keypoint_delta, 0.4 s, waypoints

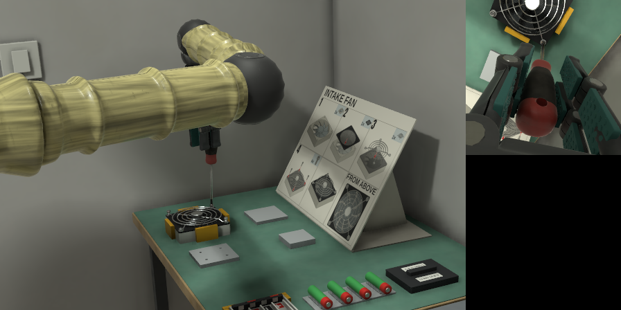R -90 432 1616, 1 100 1, -55 0 84, 31. Base. Camera 631, -2 28 96, 100 6 0

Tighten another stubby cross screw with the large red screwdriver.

R501501503465501522527501477 B500500500
